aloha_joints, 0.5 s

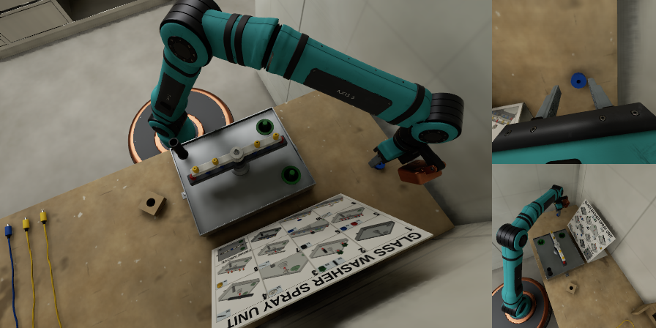R joints -51 24 77 0 79 45, 586 649 50, 0 -1 -100, -11 99 -1, 53. Camera 725 220 712, -36 6 -93, 29 95 -6
[-0.892, 0.422, 1.349, -0.006, 1.372, 0.783, 0.48]

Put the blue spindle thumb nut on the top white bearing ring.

[-0.896, 0.439, 1.331, -0.003, 1.368, 0.787, 0.48]
